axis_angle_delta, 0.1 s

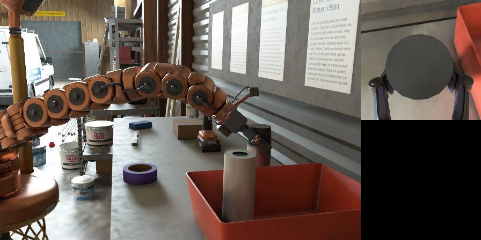R 858 333 148, 60 46 -65, 61 -80 0, 63. Camera 1208 -566 401, -56 81 -19, 82 57 1

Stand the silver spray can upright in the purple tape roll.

position: -0.4 -0.3 0.9; gripper: 5.3
